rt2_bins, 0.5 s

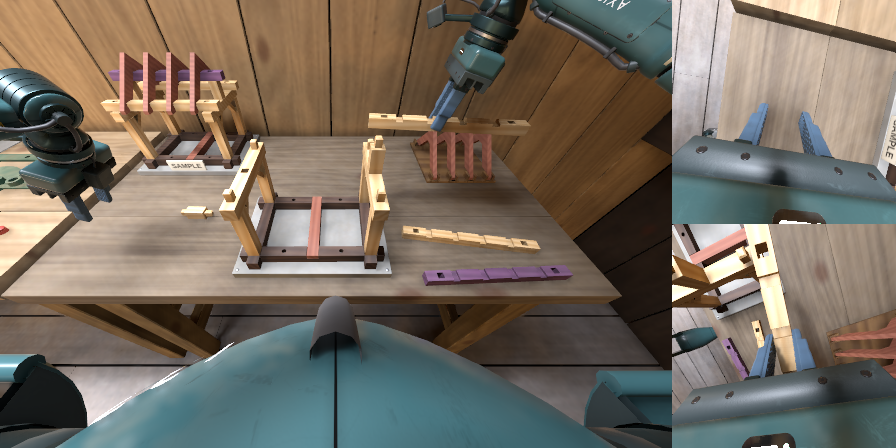R 556 -200 237, 3 25 -97, 99 -14 0, 23. L 432 478 123, 2 40 -92, 100 -4 0, 44. Base. Head 0 48. Camera 108 0 428, 67 0 -74, 0 -100 0

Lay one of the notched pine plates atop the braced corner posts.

0 121 224 145 126 127 140 254 128 128 128 128 128 128 153 128 128 128 128 128
